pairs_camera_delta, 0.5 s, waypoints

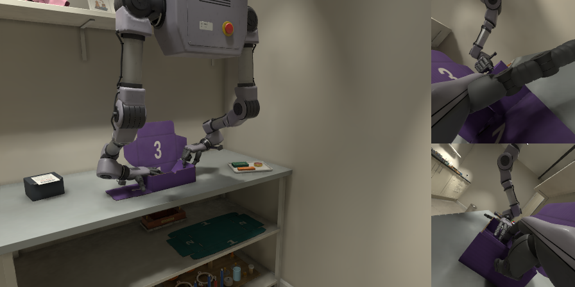R -139 112 1391, -39 92 -11, -68 -37 -63, 11, tips 15 29 123, 22 66 124, 5 43 69, -11 41 62, -27 38 56. L -291 202 1291, 33 79 52, -72 57 -40, 96, tips 122 -1 32, 28 -127 113, 5 -132 118, -18 -127 112, -45 -123 84. Base. Camera 461, 0 -98 -21

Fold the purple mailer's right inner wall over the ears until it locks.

R: position x=+4 y=+12 z=+2 rotation rx=+0.0 ry=+0.0 rz=-0.2 grip=-11 thumb thumb_x=+0 thumb_y=+6 thumb_z=-1 index index_x=-1 index_y=-9 index_z=-2 middle middle_x=+0 middle_y=+0 middle_z=-1 ring ring_x=+0 ring_y=+0 ring_z=-1 little little_x=+0 little_y=+0 little_z=-1 | L: position x=+3 y=+9 z=-3 rotation rx=-0.3 ry=+0.1 rz=-0.8 thumb thumb_x=+0 thumb_y=+1 thumb_z=+0 index index_x=+0 index_y=+0 index_z=+0 middle middle_x=+0 middle_y=-1 middle_z=+0 ring ring_x=+0 ring_y=+0 ring_z=+0 little little_x=+0 little_y=+0 little_z=+0 | base forward=+0 left=+0 turn_left=+0.0
